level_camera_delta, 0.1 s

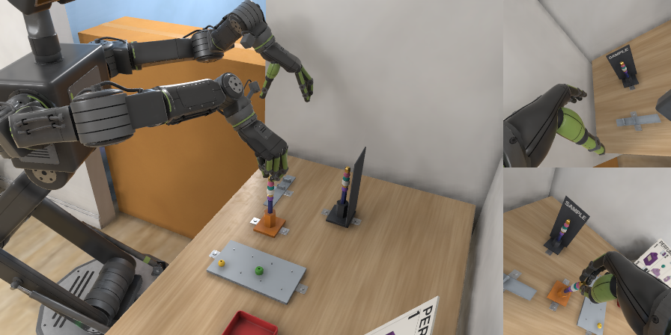R 39 570 826, 1 100 1, 88 0 -47, 5, tips 14 36 125, 24 56 125, 6 56 125, -10 40 66, -21 39 60. L 84 469 1042, 0 100 0, -99 0 14, 96, tips 15 12 123, 21 -106 124, 4 -106 125, -13 -107 122, -28 -104 102. Base. Camera 1515, -1 56 83, 100 1 0

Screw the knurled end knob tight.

R501503501499559500499t502502499i500500500m500500500r500500500l500500500 L500500500500500500500 B500500500
